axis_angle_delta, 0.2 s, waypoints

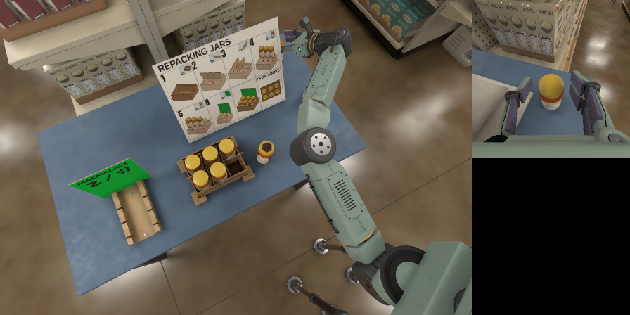R 894 -476 113, 83 -6 -55, -8 -100 0, 68. Base. Camera 563 184 823, 21 -25 -94, -76 -65 0

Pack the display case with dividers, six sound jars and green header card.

position: 0.4 0.0 -0.9; rotation: -0.43 -0.79 -0.44 0.2
base: 0.0 0.0 0.0
